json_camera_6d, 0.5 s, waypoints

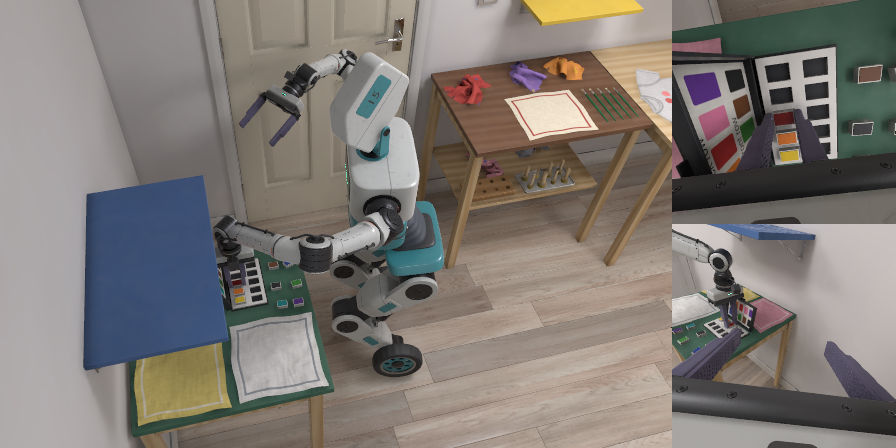R -256 -300 2010, -60 78 -18, -76 -50 41, 128. L -313 183 1935, -1 65 76, 97 -18 17, 31. Base. Camera 2419, 1 -65 -76
{"right": {"position": [-0.256, -0.300, 2.010], "rotation": [-0.234, -0.384, -0.893, -0.761, -0.499, 0.414], "gripper": 0.128}, "left": {"position": [-0.313, 0.183, 1.935], "rotation": [-0.249, -0.738, 0.627, 0.968, -0.181, 0.172], "gripper": 0.031}, "base": [0.000, 0.000, 0.000]}

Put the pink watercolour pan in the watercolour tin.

{"right": {"position": [-0.256, -0.300, 2.009], "rotation": [-0.234, -0.384, -0.893, -0.761, -0.499, 0.414], "gripper": 0.128}, "left": {"position": [-0.312, 0.176, 1.929], "rotation": [-0.249, -0.738, 0.627, 0.968, -0.181, 0.172], "gripper": 0.046}, "base": [0.000, 0.000, 0.000]}
